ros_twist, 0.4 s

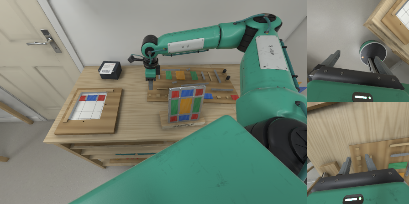R 542 -244 104, 0 1 -100, 89 -46 0, 45. L 384 402 273, 0 0 -100, 0 -100 0, 110. Base. Head -28 52. Camera 121 -35 549, 54 -29 -79, -47 -88 0

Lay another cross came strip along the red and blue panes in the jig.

right_twist: {linear: {x: -0.091, y: -0.215, z: 0.000}, angular: {x: -0.01, y: 0.00, z: -0.02}}
right_gripper: {position: 0.045}
left_twist: {linear: {x: 0.000, y: -0.001, z: 0.000}, angular: {x: 0.00, y: 0.00, z: 0.00}}
left_gripper: {position: 0.110}
cmd_vel: {linear: {x: 0.000, y: 0.000}, angular: {z: 0.000}}
head: {pan: 0.00, tilt: 0.00}
